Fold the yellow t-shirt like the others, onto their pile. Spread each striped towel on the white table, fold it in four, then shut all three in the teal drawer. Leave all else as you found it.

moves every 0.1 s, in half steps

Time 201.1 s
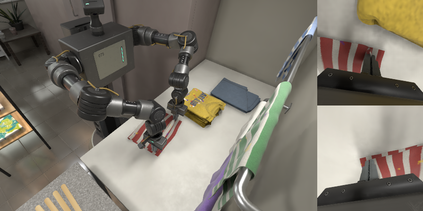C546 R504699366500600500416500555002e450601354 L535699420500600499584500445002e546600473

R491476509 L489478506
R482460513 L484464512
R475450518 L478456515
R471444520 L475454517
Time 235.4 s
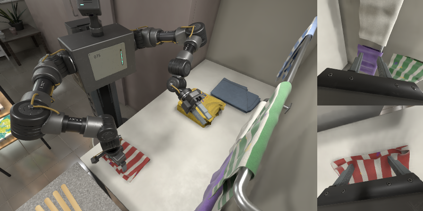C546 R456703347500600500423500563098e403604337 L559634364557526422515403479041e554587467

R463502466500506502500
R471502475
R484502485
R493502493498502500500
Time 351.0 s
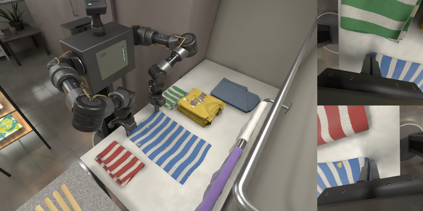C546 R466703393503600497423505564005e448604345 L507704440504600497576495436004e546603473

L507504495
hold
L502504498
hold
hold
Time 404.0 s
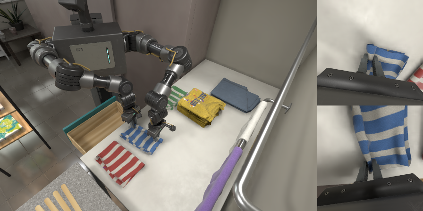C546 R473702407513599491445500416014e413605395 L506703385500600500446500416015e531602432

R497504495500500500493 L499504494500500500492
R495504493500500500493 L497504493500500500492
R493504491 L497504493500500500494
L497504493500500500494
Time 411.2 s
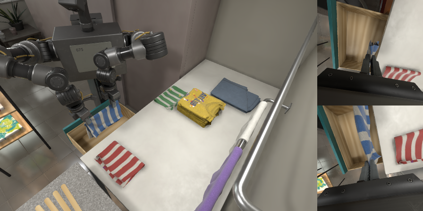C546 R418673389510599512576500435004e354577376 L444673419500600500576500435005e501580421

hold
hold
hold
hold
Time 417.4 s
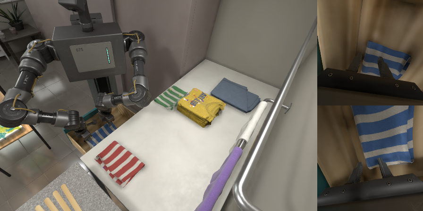C546 R393739410496597524574519436046e351637371 L419739440486598512575519436046e483649417

R502468500496500497503 L500468500498500498500
R502458498495500493500 L502458498495500493500
R503446496493500491500 L505448497493500491503
R505440493493498491500 L505440495493500491500
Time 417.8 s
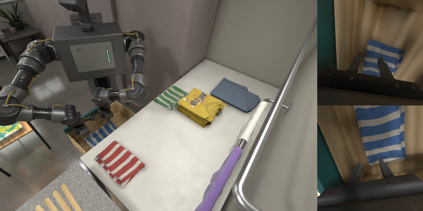C546 R393730410501598520575513435049e348632369 L419731440489599509575514436046e481643414

R509440493493500493500 L509440493493500491500e474438482
R516444490493500493500 L514442488491500491500
R520444485493500493500 L518444485493500491500
R526446478493500491500 L523446479493500491500e486418488
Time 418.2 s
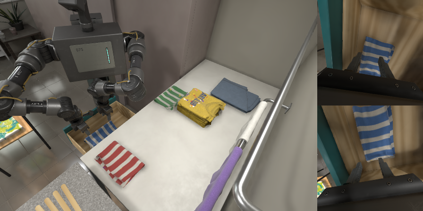C546 R397719407506599516576506435049e347623368 L422719437495600504576506435049e477631411

R526448476493500493500 L526448478493500493500e491414491
R523458479495500493500 L526458478493500493500e499430494
R520468485495500495500 L521468483497500495500
R514482490 L512484490
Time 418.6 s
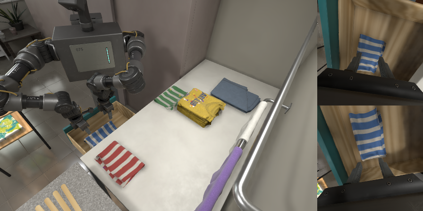C546 R401712403510599512576500435049e346616368 L427712433500600500576500435049e476618410

L505494497
hold
hold
R505484497500502500500 L507484495500502500500
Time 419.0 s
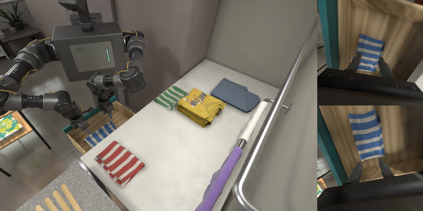C546 R401711403510599512576500435049e347615368 L427711433500600500576501435049e477617410

R510466489500506500500 L514466486500506500500
R517444480500510500500 L526444474500510500500
R520434475500514500500 L536434465500514500500
R524432473500514500500e499440504 L541432458500516500500
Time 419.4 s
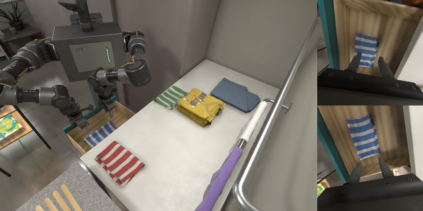C546 R404700399511599511571500429049e346608368 L432700428499600500571501430049e484608411

R526442474500516500500e507444507 L543442454500516500500
R530454474500522500500e509460505 L546454450500522498500
R532464474500528498500e509476505 L548466447500528498500
R532472474500534498500 L552472439500534498500
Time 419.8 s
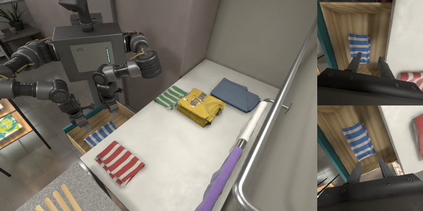C546 R410692394513599509559500419049e348599369 L441692418500600501559500419049e495599414

R532474474502536498500 L554474433500536498500
R534478475502536498500 L557476430500536498500e541470520
R534478475500536498500 L558478426500536498500
R534482477500536498500 L558482426500536498500
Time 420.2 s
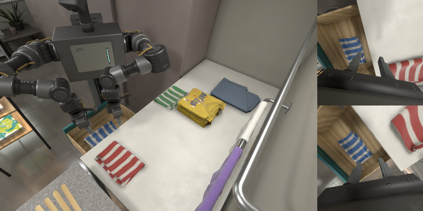C546 R417687389516598507537500407049e350597370 L452687404501600501538500407049e504594418

R534484475500536498500 L556486423500536498500
R534488475500536498500 L552490425498536498500
R536492475500538498500 L550492425498538498500
R536496477500538498500 L545494430499538496500
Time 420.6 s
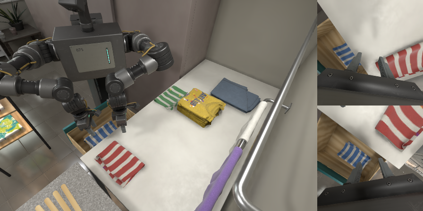C546 R424685385519598503513500401049e354596370 L463685390503600501514500401049e508592420

R535498479498536498500 L541496431499538496500
R535498479499536496500 L534500432499538496500e481490495
R537500481499538496500 L532502434499538496500
R537502481499538496500 L530502434499538496500
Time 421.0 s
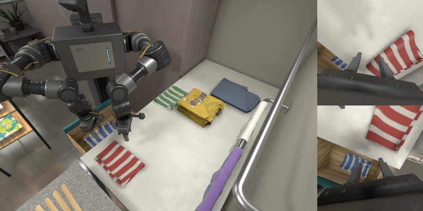C546 R431685381521598497488500401049e359597370 L470685377505600500488500401049e504591419

R539504484499538496500 L528502433499538496500
R539502486499538496500 L524502433497538495500
R540504488499538496500 L522504435496538497500
R541504486499538496500e545502509 L522504437497538495500
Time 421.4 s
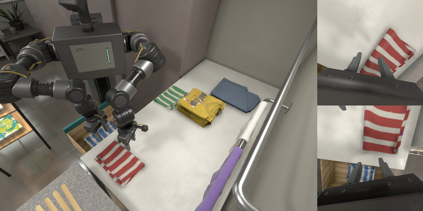C546 R439686378522597491463500407049e366599371 L475686364507600497463500407049e498592417

R543508486499538496500 L524506435499538496500
R545508484498536498500 L522510437499538496500e458528484
R545514484498536498500 L521514438498538498500e464544483
R541522486498530498500 L518522450498532498500e472548486
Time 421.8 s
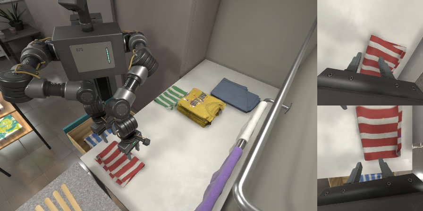C546 R447688375521597486441500419049e376601373 L479688352508600495441500419049e490597413

R530528490498522498500 L513530466498522500500e479546489
R517522494498512500500 L505524481498512500500e489530494
Le496514497
hold
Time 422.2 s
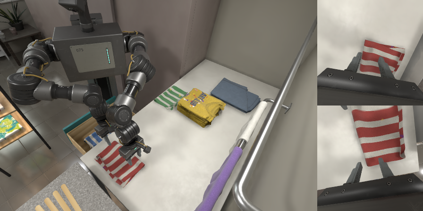C546 R450692374520597483435500424049e381604375 L480692348507600493435500424049e486603412

R500498502
hold
R500502500 L502504500
R500508498 L504508503500498500500
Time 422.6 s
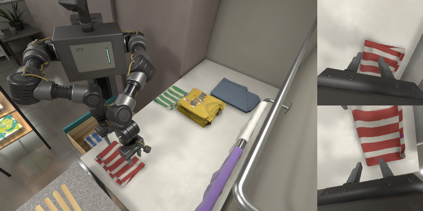C546 R450692374520597483435500424049e381604375 L480692348508599493435500424049e487604412

R502514498500498500500 L506514503
R502522498500496500500 L508522503500496500500
R502526498500494500500 L508528503500496500500
R502530498 L504530503500496500500
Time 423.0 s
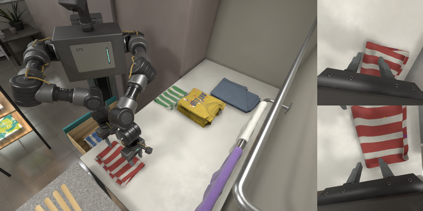C546 R451696373520597484437500422049e381607374 L482697349508599494437500422049e488606411

R502528498 L500528500
R500528500 L500528500e496530499
R498526502 L500526502e498530500
R500522502 L500522500e498520498
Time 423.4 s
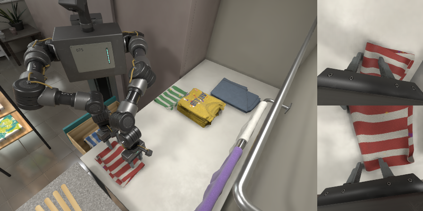C546 R451701373520597484437500422049e382611374 L482702349508600494438500422049e487612411

R502512500 L500512500e498510500
R500510502 L500508502
hold
hold
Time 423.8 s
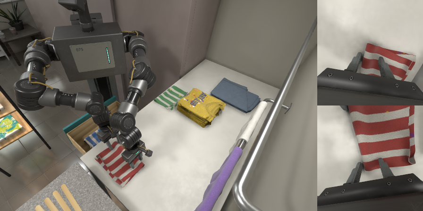C546 R451702373520597483438500422049e382612374 L482703349508599493437500422049e488613411

hold
R498504500502500500497 L498504498500500498496
R498506498502500500492 L497506495500500498492
R497506495
R497506495500500498494 L497506495502500500493
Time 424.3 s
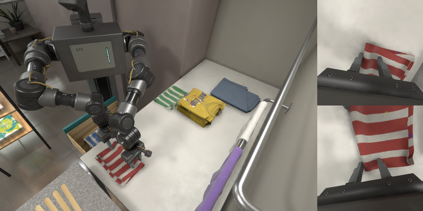C546 R451702373520597484438500422041e382612374 L481703348508599493438500422041e486613411

R497506495
R497506495502500500496 L499506496502500500494
R495506493 L497506495
R495506493502500500494 L497506495500500500495
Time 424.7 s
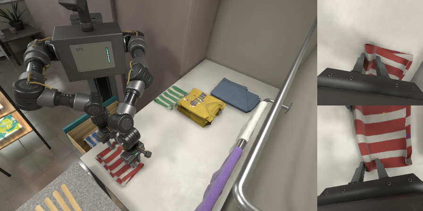C546 R450702372520597484438500422032e381612374 L481703348508599493438500422031e484614410

R495506493 L497506495
R497506495500500500495 L497506495500500498495
R495506495 L497506495
R495506493500500500494 L497506495502500500494
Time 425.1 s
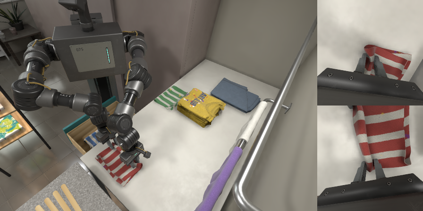C546 R449702372521596484438500422023e380612374 L480703347509599493438500422022e483615410

R495506493 L497506493
R495506493502500500494 L497506493500500500494
R495506493 L497506493
R493506493500500502493 L497506493500500500493
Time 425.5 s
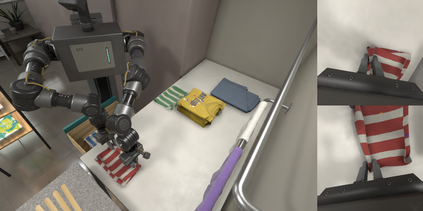C546 R449702371521596484438501422015e379612373 L479703346508599493438500422013e481615410

R493506493500500502493 L495506493500500500493
R491506493 L495506491
R493506493 L495506493
hold
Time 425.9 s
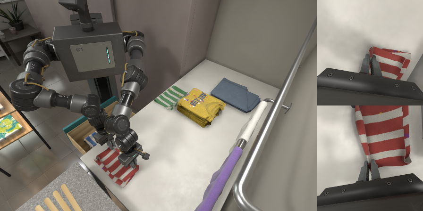C546 R448702370521596484438500422008e378612373 L478703345508599493438500422006e478617410

hold
hold
hold
R496500497 L500500498
R494492497 L498494498
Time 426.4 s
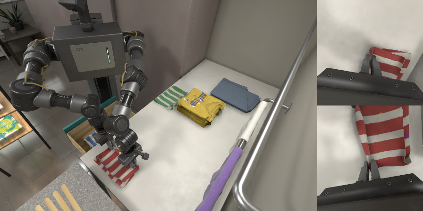C546 R448702370520597484438500422007e378612373 L478703345508599493438500422006e478616410

R494482497 L498484498
R494472499500500500495 L496472497
R494468501 L496466499
R494468501 L494466501
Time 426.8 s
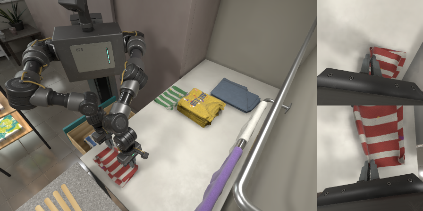C546 R447698369520597484438500422004e377609373 L477698345508599493438500422006e478613410

R496474501 L496474501
R498480500 L496480499
R498488500 L498490500
hold
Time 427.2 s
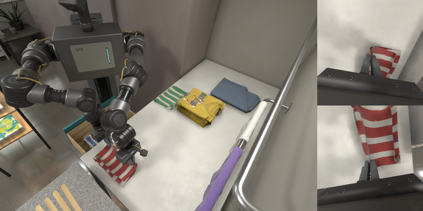C546 R446694369520597484438500422004e376606373 L477694345508599493438500422006e478610410

hold
hold
R496486499 L496486499
R492470501 L492470501500498500500
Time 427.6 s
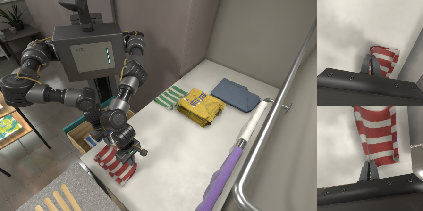C546 R446692369520597484438500422004e375605373 L476693344508599493438500422006e478610410

R483450504500498500500 L485450506500496500500
R477438507500494500500 L482436511500494500500
R473428508502488502500 L481426519502488502500
R470426510503482505500 L484426528503482505500
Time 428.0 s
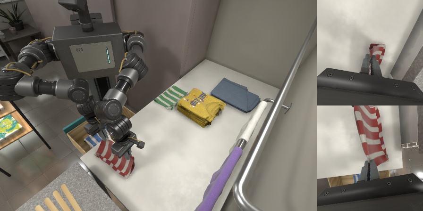C546 R441680370521597485442500418004e370597372 L473680347508600494443500418006e478601411

R468432513505476507500e469442507 L486432538505478507500e532436515
R467442515505474507500 L487442547505476507500e541432520
R469462516503472507500 L488462551503472505490e545442521
R473478516501470504500 L488478553503468505500e548460519
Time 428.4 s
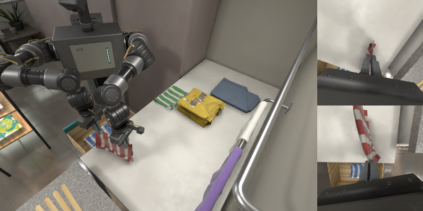C546 R435670373519598491458500409004e364588374 L470670356505600497457500410005e486589414

R476488515501466504500 L488488555501466504500e550466520
R476492515501466504500 L487492557501466504500e547466521
R476492515501466504500 L489492563501466504500e547468523
R477492517502466502500 L488492565501464504500
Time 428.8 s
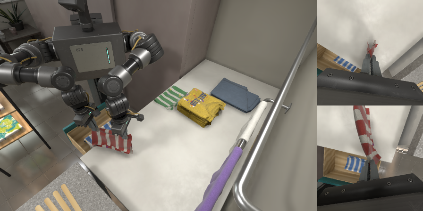C546 R430668376518598496479500402004e359586374 L468669367503600498479499402004e495583419

R478494515500464502500 L488494567501464504500e546486519
R480496515500464502500 L486494565502464502500e537480520
R480498513501466504500 L486496565502466502500e532480519
R480498513501466504500 L482498564501466504500e532490517
